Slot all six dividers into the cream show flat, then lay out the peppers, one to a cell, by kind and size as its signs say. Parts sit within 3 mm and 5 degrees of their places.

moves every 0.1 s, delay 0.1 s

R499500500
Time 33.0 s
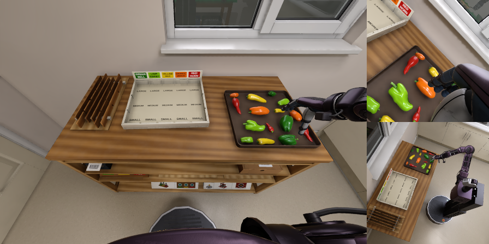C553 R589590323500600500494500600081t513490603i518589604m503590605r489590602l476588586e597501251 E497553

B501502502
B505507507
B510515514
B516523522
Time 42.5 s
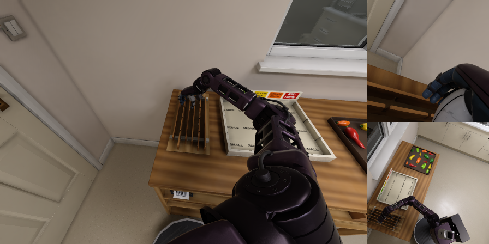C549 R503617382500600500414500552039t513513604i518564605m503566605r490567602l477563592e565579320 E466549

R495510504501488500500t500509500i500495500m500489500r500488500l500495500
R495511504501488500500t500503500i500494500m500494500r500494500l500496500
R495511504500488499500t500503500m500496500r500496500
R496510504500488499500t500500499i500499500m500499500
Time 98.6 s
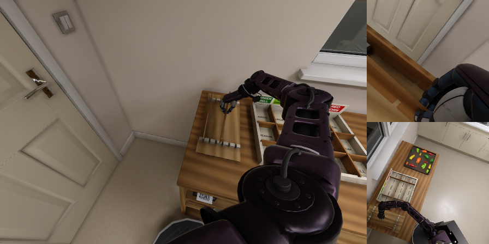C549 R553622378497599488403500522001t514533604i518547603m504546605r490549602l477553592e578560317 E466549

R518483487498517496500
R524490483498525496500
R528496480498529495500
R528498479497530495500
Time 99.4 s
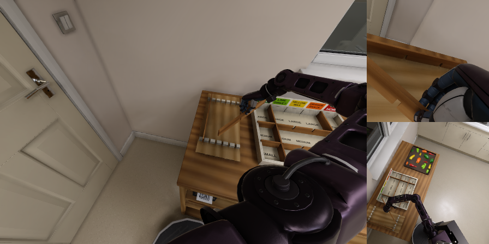C549 R573613365499598482440514579001t514533604i518547603m504546605r490549602l477553592e598545292 E466549

R528499480495531497500
R528499481495531498500
R530499482495530499500
R531500483496530499500
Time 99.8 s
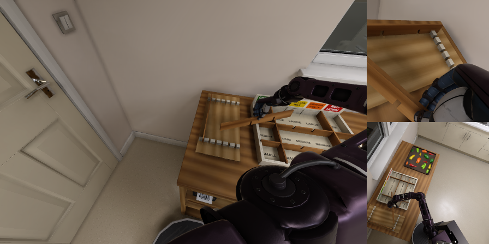C549 R584613358494597477474520594001t514533604i518547603m504546605r490549602l477553592e600539285 E466549

R532500484497531500500
R533499485498531500500
R534499486500531500500
R535499487501531499500
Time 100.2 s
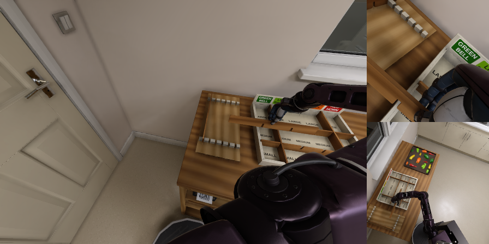C549 R597613351484596478515525596001t514533604i518547603m504546605r490549602l477553592e600532280 E466549

R535499489503531498500
R536499491503531497500
R536500492504531497500
R537500493504530496500
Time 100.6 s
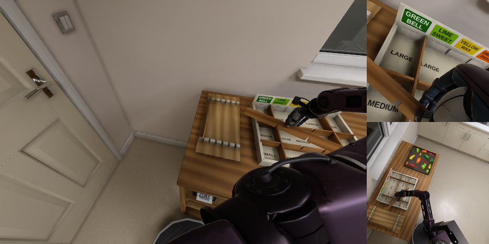C549 R612613347478597489555521581001t514533604i518547603m504546605r490549602l477553592e598525280 E466549

R537499493504531495500
R537499493503531494500e492497517
R536499494503531494500
R536499494503531494500
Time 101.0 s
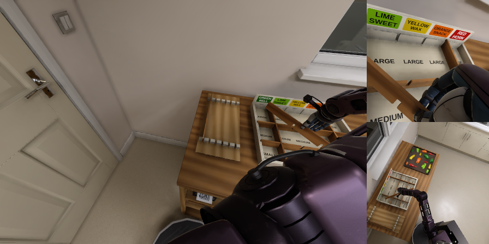C549 R630613344484599504588513546001t514533604i518547603m504546605r490549602l477553592e594522287 E466549

R537500494502532494500
R536500495501531494500
R535502498500529494500
R531505502500526494500
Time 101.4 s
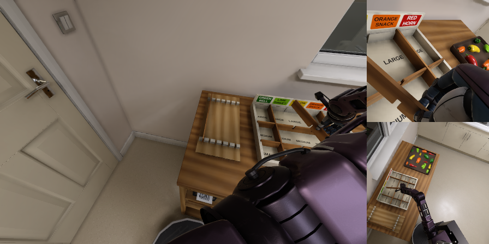C549 R646613342495599511600504505001t514533604i518547603m504546605r490549602l477553592e594528292 E466549

R521508506500518496500
R511508508500510498500
R503505506
R500501502
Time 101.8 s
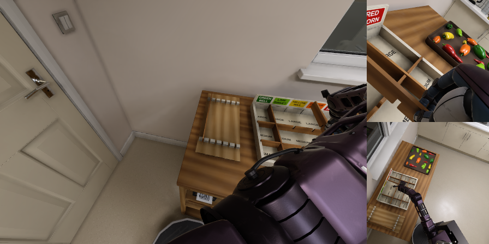C549 R654616344502599511599500483001t514533604i518547603m504546605r490549602l477553592e594536296 E466549

hold
hold
hold
hold
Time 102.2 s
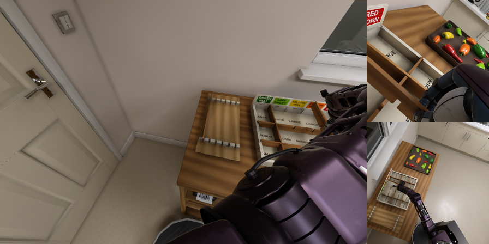C549 R654617345502599511599500483001t514533604i518547603m504546605r490549602l477553592e594538297 E466549

hold
R498499500
R498499501
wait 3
R499504504500498500500
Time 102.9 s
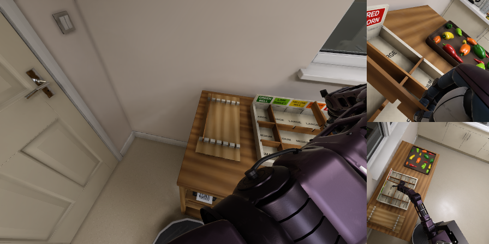C549 R654617345502599511599500483001t514533604i518547603m504546605r490549602l477553592e594538297 E466549

R499509508499495500500
R499513508499495500500
R499512506500496500500
R498508503
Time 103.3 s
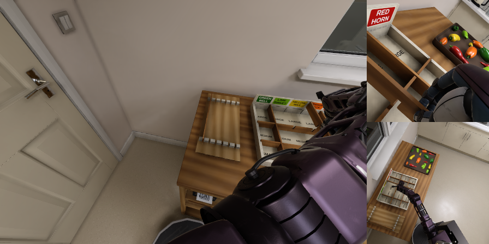C549 R654621348501599510599500488001t514533604i518547603m504546605r490549602l477553592e593542299 E466549

hold
hold
hold
hold
hold
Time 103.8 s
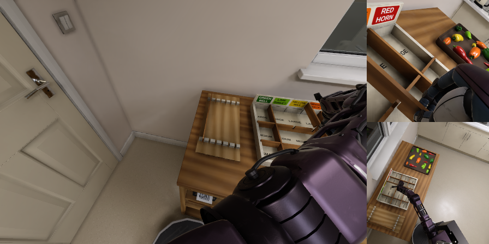C549 R654622348501599511599500489001t514533604i518547603m504546605r490549602l477553592e593544299 E466549

R499501500
R499503500
R499505500500499500500
R498505500
R498505500
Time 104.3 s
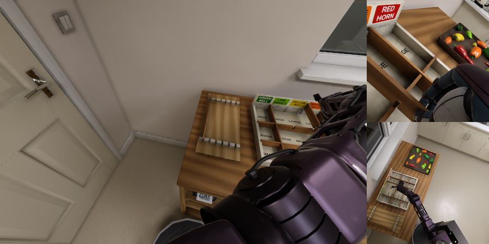C549 R655624348501599511599500490001t514533604i518547603m504546605r490549602l477553592e593546300 E466549

R498505500
R498506500
R498506500
R498505500
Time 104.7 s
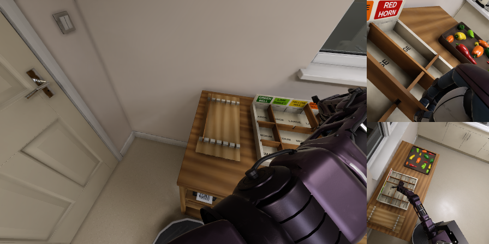C549 R655626349501599511600500490001t514533604i518547603m504546605r490549602l477553592e593548301 E466549

R498505500
R499506500
R499505499
R498505499
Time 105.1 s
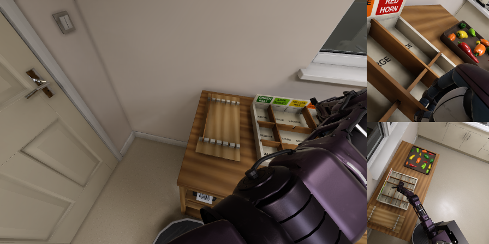C549 R655629349501599511600500490001t514533604i518547603m504546605r490549602l477553592e593550301 E466549

R498505499499500500500
R498505499
R498505500
R499505500
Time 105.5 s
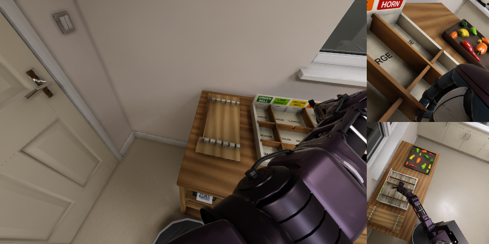C549 R655631348501599510600500490001t514533604i518547603m504546605r490549602l477553592e592552302 E466549

R499504499
R498502499
hold
hold
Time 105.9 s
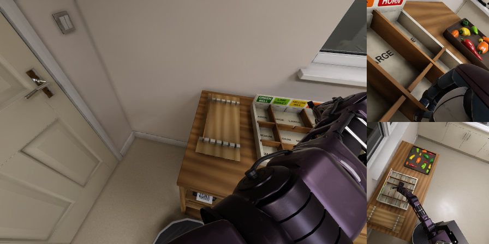C549 R655633348501599510600500490001t514533604i518547603m504546605r490549602l477553592e592554302 E466549

Rt501512495m500501500
Rt500506498i500497499
R498499499t500499500i500501500m500499500
R498491499t500497500i500502500m500501500r500503500l500503500
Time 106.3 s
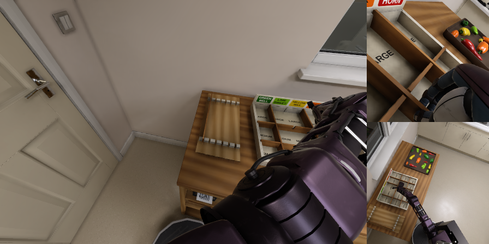C549 R655633348501599510600500490002t514533604i518548604m504547605r490549602l477553592e592554302 E466549

R498482500t500497500i500502500m500502500l500501500
R495472502500497500500
R490470504500493500500t500497500m500503500l500499500
R479476511500484500500t499498500i500499501l500499500
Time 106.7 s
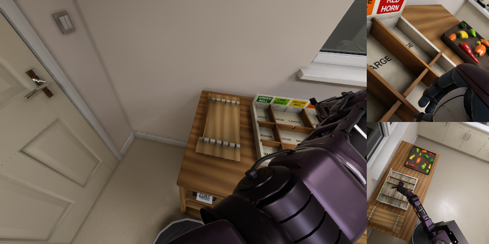C549 R654627349500600510600500492007t514530604i518550604m504549605r490552602l477555592e593548301 E466549

R467486519499474500500i499500501
R458493524499467500500t499499500
R454497526499465500500i500501501
R453499526499464500500
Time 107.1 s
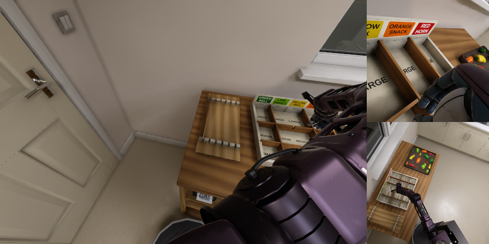C549 R643621356498600509597500524010t513528604i518550605m504551605r490552602l477554592e593538297 E466549

R453500526499463500500i500501500
R454500526499464500500
R453500526500464499500
R452500525500464499500
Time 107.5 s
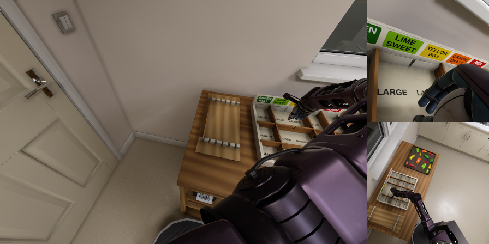C549 R624620367495600504573501569011t513527604i518551605m504551605r490552602l477554592e593535297 E466549

R451500523500463499500
R450500521500463499500
R448500518500463499500
R445500514500463499500
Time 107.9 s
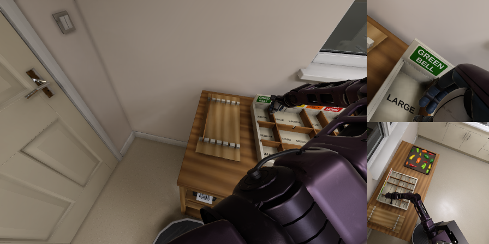C549 R603621377495600501523500597011t513527604i518551605m504551605r490552602l477554592e594541298 E466549

R444499511500463499500
R442499508500463499500
R441499507500463499500
R440500505501463499500
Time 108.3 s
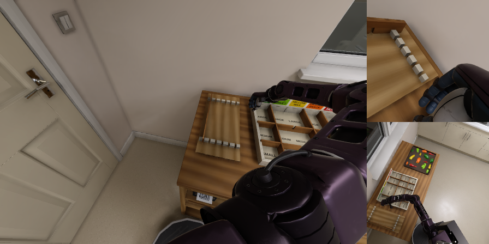C549 R583620382496600499478500598011t513527604i518551605m504551605r490552602l477554592e593547300 E466549

R440500504501463499500
R440500504501463499500
R441499504501464499500
R441500504501464499500
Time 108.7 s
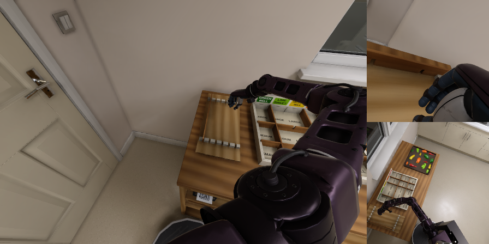C549 R559621384498600498433500574011t513527604i518551605m504551605r490552602l477554592e588554307 E466549

R444502504501465499500
R454506503501471499500
R465510502501479500500
R480514500501488500500
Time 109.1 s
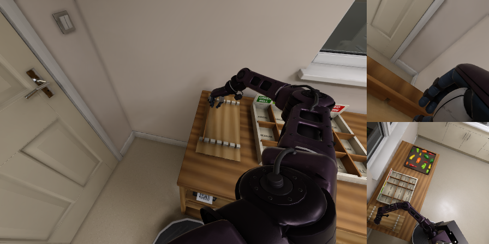C549 R537622385500600499406500535011t513527604i518551605m504551605r490552602l477554592e576563318 E466549

R492516499
R499511499
hold
hold
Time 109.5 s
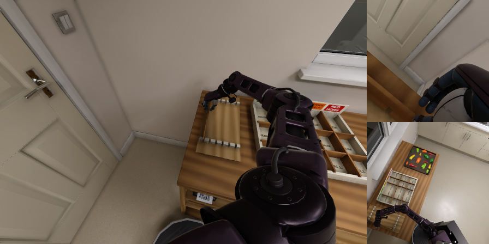C549 R532627386500600500403500524011t513527604i518551605m504551605r490552602l477554592e571567321 E466549

hold
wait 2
R501499498
hold
hold
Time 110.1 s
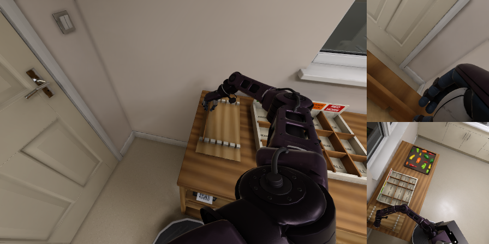C549 R533627386500600500403500525011t513527604i518551605m504551605r490552602l477554592e571567320 E466549

hold
R499505499
R499510500
R500513500
R500512500
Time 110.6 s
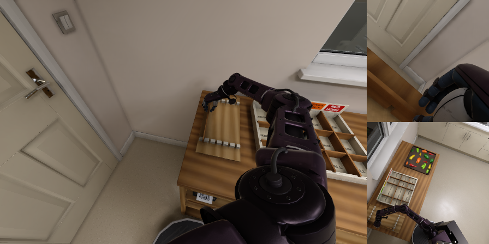C549 R532629386500600500403500525011t513527604i518551605m504551605r490552602l477554592e570568321 E466549

R500507499
hold
hold
hold
